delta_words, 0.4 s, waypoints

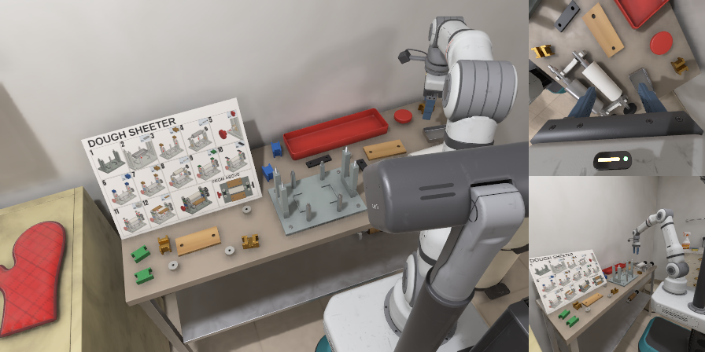R 379 761 880, 0 100 0, 31 0 95, 72. Base. Camera 1697, -8 75 65, 99 10 0

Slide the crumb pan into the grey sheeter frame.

R right 75 down 123 away 56 ccw 26 B500500500
